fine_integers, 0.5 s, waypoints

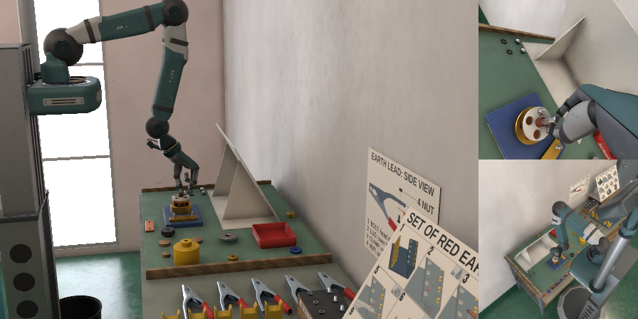R 406 32 106, -11 -15 -98, 96 26 -14, 2, tips 15 35 124, 16 59 126, 7 45 64. Base. Camera 236 -1801 685, 18 95 -25, 98 -19 -1
40633,3200,10594,18899,24867,-2900,237,1541,3451,12425,1566,5901,12553,688,4476,6428,0,0,0

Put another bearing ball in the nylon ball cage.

40687,3176,10076,18882,24816,-2910,0,1626,4122,12237,1667,5221,12356,686,4473,6411,-19,0,-13
